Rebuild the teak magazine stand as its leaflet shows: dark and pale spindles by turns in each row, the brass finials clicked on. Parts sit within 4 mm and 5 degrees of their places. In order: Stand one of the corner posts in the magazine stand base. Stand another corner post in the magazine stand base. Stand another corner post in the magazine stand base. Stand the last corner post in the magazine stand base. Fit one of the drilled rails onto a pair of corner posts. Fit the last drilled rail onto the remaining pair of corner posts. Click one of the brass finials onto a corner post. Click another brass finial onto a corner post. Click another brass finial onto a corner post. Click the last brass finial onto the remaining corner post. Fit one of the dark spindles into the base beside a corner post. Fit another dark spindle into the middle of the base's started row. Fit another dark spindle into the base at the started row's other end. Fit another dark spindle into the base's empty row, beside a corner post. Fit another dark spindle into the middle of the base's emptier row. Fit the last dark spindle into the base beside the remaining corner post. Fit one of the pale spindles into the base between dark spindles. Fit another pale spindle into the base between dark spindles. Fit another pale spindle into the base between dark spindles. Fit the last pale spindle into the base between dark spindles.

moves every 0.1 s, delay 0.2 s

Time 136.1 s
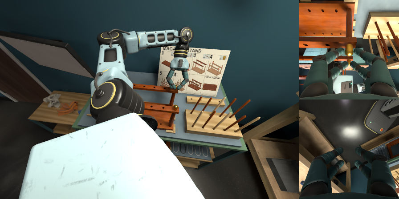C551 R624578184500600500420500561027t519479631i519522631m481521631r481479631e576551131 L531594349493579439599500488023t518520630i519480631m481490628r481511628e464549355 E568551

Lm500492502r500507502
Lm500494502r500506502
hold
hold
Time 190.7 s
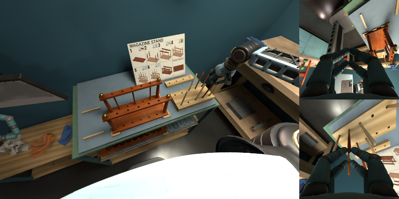C556 R592616364501597525401497515007t519489632i519512632m481507631r481492631e620549280 L388590276560579487522500598000t519508630i519495630m481493631r481506630e375547210 E484557

Rt500508497i500488495m500491495r500509495
hold
hold
Li500504499
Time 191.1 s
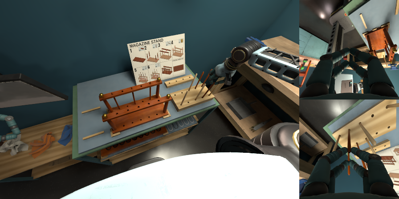C556 R592616364501597525401497515004t519490631i519511631m481506630r481494630e620549280 L388590276560579487522500598000t519508630i519495630m481493631r481506630e375547209 E484557

hold
Lr500496499
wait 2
R501493499
R501484499
R501469499 Lr500496498
R501455498
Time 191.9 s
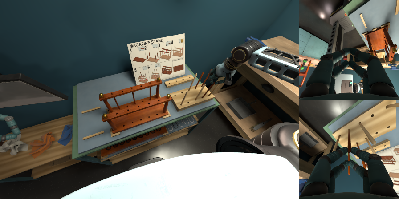C556 R592614364501597525401497515004t519490631i519511631m481506630r481494630e621549279 L388590276560579487522500598000t519508630i519495631m481493631r481506631e375547209 E484557

R501443498
R502436498
R502433499 Li500503498
R501432499
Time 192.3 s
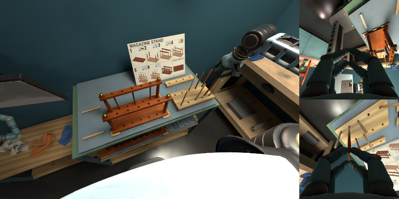C556 R592596363501597526401497515004t519490631i519511631m481506630r481494630e621548278 L388590276560579487522500598000t519508630i519495631m481493631r481506631e375547210 E484557

R497433497
R492434494
R480439490e490491520
R468445487499498500500e489488521 Lm500503498
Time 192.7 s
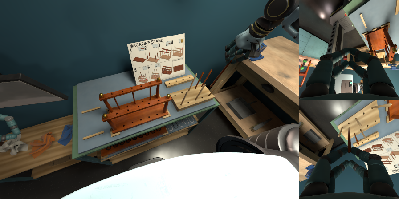C556 R592573363501597526401497515004t519490631i519511631m481505630r481494630e620546282 L388590276560579487522500598000t519508630i519495630m481493631r481506631e375547209 E484557

R455458483499496500500e489487520
R446470480500493500500
R440484478500492500500
R437492477499490500500
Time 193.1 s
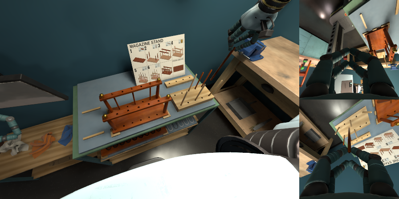C556 R578558357500597526401497511004t519490631i519511631m481505630r481494630e616543288 L388591276560579486522500598000t519508630i519495630m481493630r481506630e375547210 E484557

R436497477499489500500
R436499477499488500500
R436499476499488500500e481489524
R435500476499487500500e477487526
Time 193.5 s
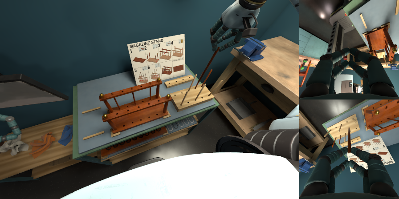C556 R557556350498597525400498499004t519490631i519511631m481506630r481494630e612540296 L388591276560579487522500598000t519508630i519495630m481493630r481506630e376547210 E484557

R435499476500486500500e473485527
R435500476500486501500 Lr500497499
R436499476499486501500
R436500476499486501500
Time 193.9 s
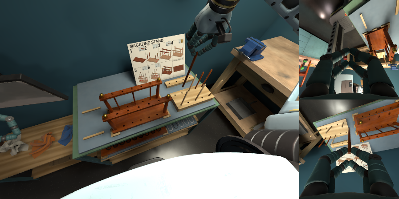C556 R535555342495597525401499484004t519490631i519511631m481505630r481494630e603535305 L388591276560579487522500598000t519508630i519495630m481493630r481506630e376547209 E484557

R436499476499486501500
R436500476500485501500e454486524
R436500476500486500500e451485521
R437500476500486500500
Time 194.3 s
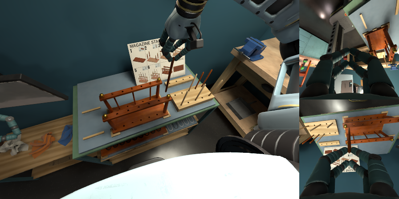C556 R513555333491597523405499468004t519490631i519511631m481506630r481494630e588531314 L388591276560579486522500598000t519508630i519495630m481493630r481506631e376547209 E484557

R437499475500487501500
R437499475500487501500
R437500475500488501500
R437500476500489501500e441490503
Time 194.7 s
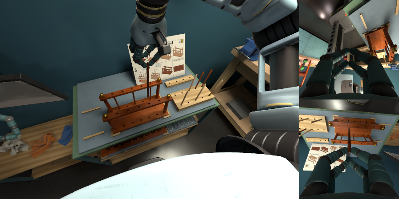C556 R491555325488597521411500454004t519490631i519511631m481505630r481494630e570526319 L388591276560579487522500598000t519508630i519495630m481493630r481506631e376547209 E484557

R438502476500491501500e442490498
R440504477500492501500e444491494
R451513480500494501500e454499495
R463521485
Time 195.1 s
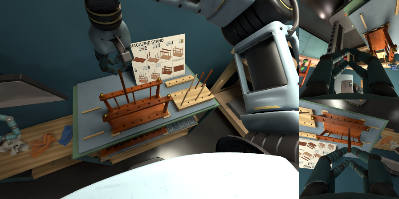C556 R472555318487597520416500445004t519490631i519511631m481506630r481494630e555523320 L388591276560579487522500598000t519508630i519495630m481493630r481506631e376547209 E484557

R479525490500498502500
R490522495
R497516497
R500510498
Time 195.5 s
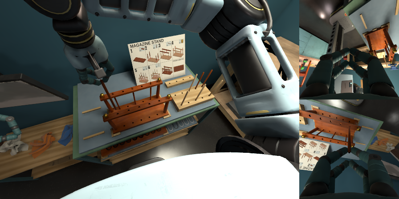C556 R460563313486597519419499442004t519490631i519511631m481505630r481494630e542525318 L389591276560579487522500598000t519508630i519495630m481493630r481506631e376547209 E484557

hold
hold
hold
hold
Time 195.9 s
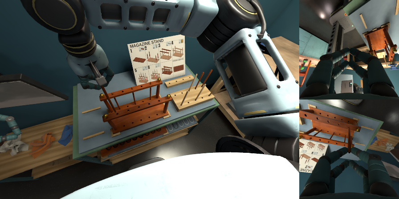C556 R459565313485597519419499441004t519490631i519511631m481505630r481494630e541526319 L389591276560579487522500598000t519508630i519495630m481493630r481506631e376547209 E484557

hold
Lm500504499
hold
R503500499
hold
Lr500496498
hold
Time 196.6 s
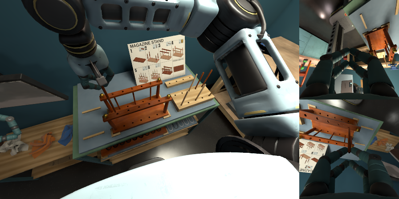C556 R459565313485597519419499441004t519490631i519511631m481505630r481494630e542526319 L389591276560579487522500598000t519508630i519495630m481493630r481506631e376547209 E484557

hold
R502504500
R503509501
R503513501
R503514500
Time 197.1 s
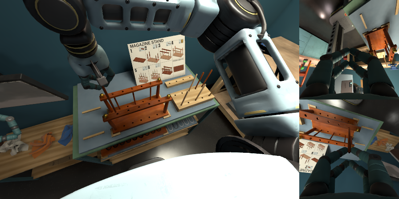C556 R459566313485597519419499441004t519490631i519511631m481505630r481494630e542526319 L389591276560579487522500598000t519508630i519495630m481493630r481506630e376547209 E484557

R502514500
R502514499
R501520498501500499500
R500527497
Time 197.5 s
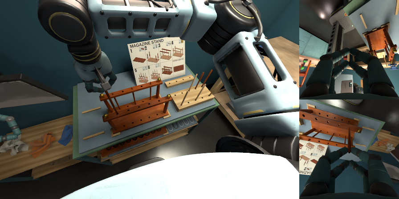C556 R460571313485597519419499441004t519490631i519511631m481505630r481494630e542529320 L389591276560579487522500598000t519508630i519495630m481493630r481506630e376547209 E484557

R500536497
R500542498e498515503 Lm500503499
R501548499501500500500 Li500504499
R502552500
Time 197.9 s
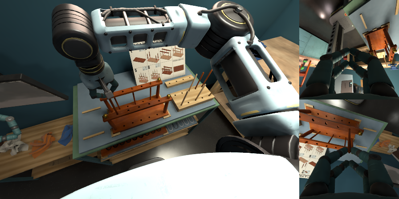C556 R459579313486597520419500441004t519490631i519511631m481505630r481494630e542532321 L389591276560579487522500598000t519508630i519495630m481493630r481506630e376547209 E484557

R502551499 Lr500497498
R502545499
R501534499
R502524498
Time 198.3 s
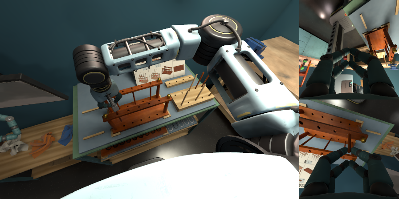C556 R459597313486597521419501441004t519490631i519511631m481505630r481494630e541539322 L389591276560579487522500598000t519508630i519495631m481493631r481506630e376547209 E484557

R502514499
R502508499
hold
hold
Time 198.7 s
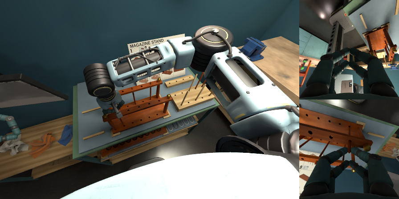C556 R460607313486597521419501441004t519490631i519511631m481505630r481494630e541544322 L389591276560579487522500598000t519508630i519495631m481493631r481506630e376547209 E484557

hold
R501502499499500500500 Li500503498
R500506499
R500509499499500499500
R501510499
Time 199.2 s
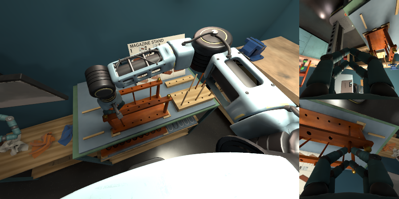C556 R459608313486597520419501441004t519490631i519511631m481505630r481494630e540545322 L389591276560579487522500598000t519508630i519495631m481493631r481506630e376547209 E484557

R501509499
R501509499
R501507499
R502505499
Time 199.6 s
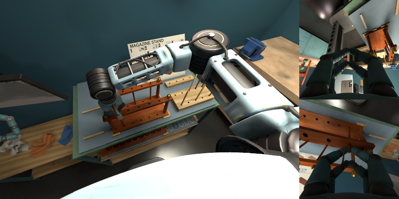C556 R459612313487597519419501441004t519490631i519511631m481505630r481494630e540547322 L389591276560579487522500598000t519508630i519495630m481493631r481506630e376547209 E484557

Lr500496499
Rt500505498i500493498m500494498r500506498
Rt500502499i500498499m500498499r500502499
Rt500499500i500501500m500501500r500499500
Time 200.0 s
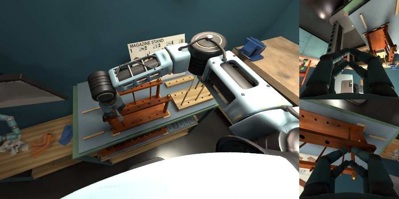C556 R459614313487597520419501441004t519490631i519511631m481506630r481493630e539547322 L389591276560579487522500598000t519508630i519495630m481493631r481506630e376547209 E484557

Rt500497500i500503500m500503500r500497500
Rt500495500i500505500m500505500r500495500
Rt500493500i500507500m500509500r500492500
Rt500495500i500503500
Rr500495501
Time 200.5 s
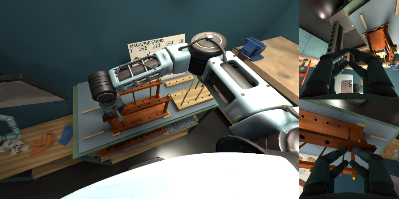C556 R459614313487597520419501441014t519485631i519516631m481510631r481489630e540547322 L389591276560579487522500598000t519508630i519495630m481493631r481506630e376547209 E484557

Rm500503501r500497501
hold
Rm500501500
Rm500501500
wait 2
R501491500
R502481500
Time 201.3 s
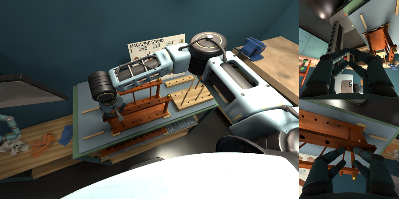C556 R459614313487597520419501441018t519483631i519517631m481517631r481484631e539547322 L389591276560579487522500598000t519508630i519495630m481493631r481506630e376547209 E484557

R507466503e508482501
R515458507e517478502
R529461515500502500500e529479503
R543472523500504500500
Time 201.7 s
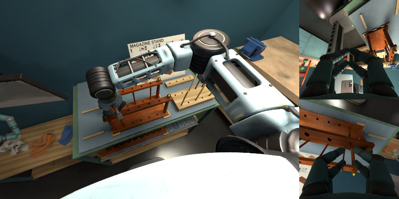C556 R460606314487597520419501441018t519483631i519517631m481517631r481484631e542543323 L389591276560579487522500598000t519508630i519495630m481493631r481506630e376547209 E484557

R553485529500507500500
R559494532500509499500
R560499533500510499500
R561501533500511499500
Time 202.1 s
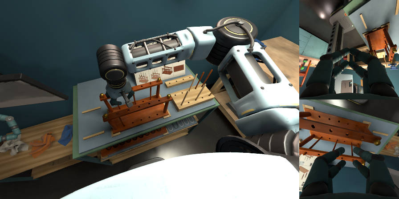C556 R474597322487597520416500445018t519483631i519517631m481517631r481484631e559540324 L389591276560579487522500598000t519508630i519495630m481493631r481506630e376547209 E484557

R560501533500512499500e553501488
R561501533500513499500e549502485
R561500533500513499500e547501482
R561500533500513499500e545503480
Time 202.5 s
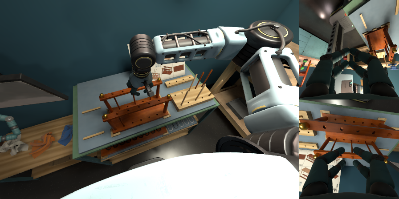C556 R494597334490597522410500456018t519483631i519517631m481517631r481484631e578540320 L388591276560579487522500598000t519508630i519495630m481493631r481506630e376547209 E484557

R561501533500514499500
R561501533500514499500
R561501532500514499500
R561500532500514499500
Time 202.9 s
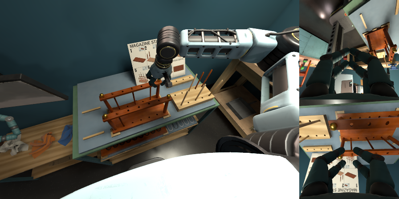C556 R514598346494597523404501471018t519483631i519517631m481517631r481484631e593542313 L388591276560579487522500598000t519508630i519495630m481493631r481506630e376547209 E484557

R561500532500514499500
R561500533500514499500
R561500533501513499500
R560500532501513499500e513500486
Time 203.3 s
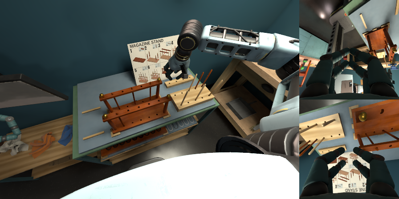C556 R534598357498597523401501487018t519483631i519517631m481517631r481484631e603544306 L388591276560579487522500598000t519508630i519495630m481493631r481506630e376547209 E484557

R560501532501512499500
R560500532500512499500
R560501532500510499500
R560502532500510499500
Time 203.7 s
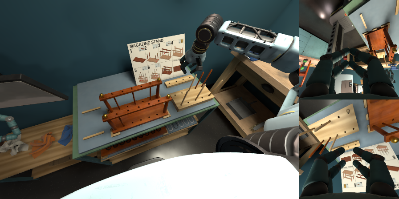C556 R555598369501597523400501502018t519483631i519517631m481517631r481484631e608545301 L388591276560579487522500598000t519508630i519495630m481493631r481506630e376547209 E484557

R556510529501508499500
R549519526501506499500
R535532518
R521541511501502499500
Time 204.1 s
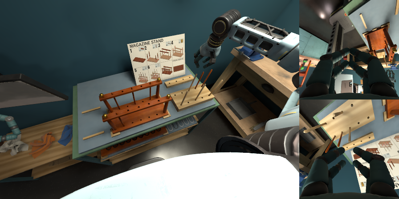C556 R572599379504598522401501512018t519483631i519517631m481517631r481484631e608546300 L388591276560579487522500598000t519508630i519495630m481493631r481506630e376547209 E484557

R510539505
R503529501e497505505
R500517499e498501503
R500509499
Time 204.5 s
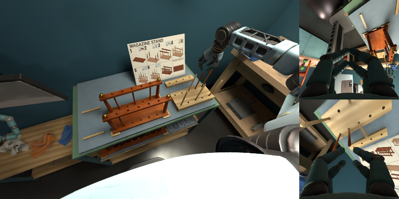C556 R582613385505597522401502515018t519483631i519517631m481517631r481484631e607549302 L388591276560579487522500598000t519508630i519495630m481493631r481506630e376547209 E484557

R500504499
hold
hold
hold
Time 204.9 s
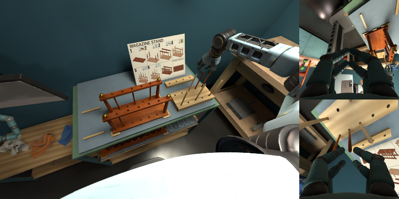C556 R582616385506597522401502515018t519483631i519517631m481517631r481484631e607549302 L388591276560579487522500598000t519508630i519495630m481493631r481506630e376547209 E484557

hold
hold
R499499499
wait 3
R499499498t500505500i500495500m500495500r500505500
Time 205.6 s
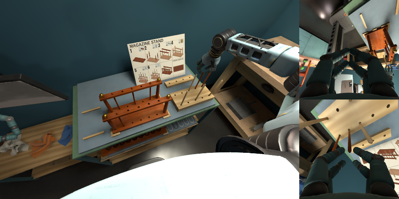C556 R582616385506597522401502515018t519483631i519517631m481517631r481484631e607549302 L388591276560579487522500598000t519508630i519495630m481493631r481506630e376547209 E484557

hold
R499499499t500505500i500495500m500495500r500506500
Rt500505500i500495500m500495500r500506500 Lm500503498
Rt500505500i500495500m500495500r500506500
R500500499t500503500i500497500m500495500r500506500
